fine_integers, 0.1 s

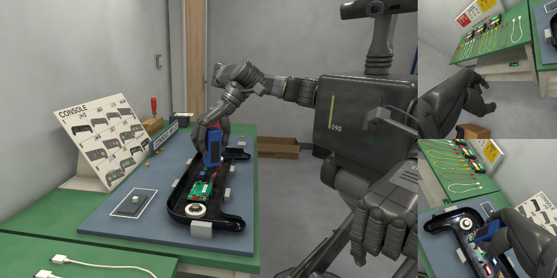R 482 -105 182, 0 3 -100, 100 -8 0, 36, tips 14 21 124, 21 71 126, 3 72 125, -12 73 120, -28 68 109. L 424 311 167, -1 0 -100, -100 0 1, 24, tips 15 -20 125, 15 -74 126, 6 -44 74, -10 -40 66, -21 -39 59. Base. Camera 755 470 428, -39 -86 -32, -91 41 1
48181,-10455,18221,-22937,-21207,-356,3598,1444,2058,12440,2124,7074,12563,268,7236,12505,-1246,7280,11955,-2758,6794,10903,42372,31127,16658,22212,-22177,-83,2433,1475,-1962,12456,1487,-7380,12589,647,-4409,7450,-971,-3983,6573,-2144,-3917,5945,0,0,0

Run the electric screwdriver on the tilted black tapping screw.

47811,-10693,18819,-22942,-21218,-347,2093,1480,6037,10950,1978,4931,11946,313,6143,12133,-1113,6460,11750,-2749,6780,10901,42353,31143,16662,22218,-22183,-85,2452,1489,-1913,12457,1478,-7389,12587,644,-4404,7454,-983,-4004,6514,-2127,-3921,5869,-16,-11,0
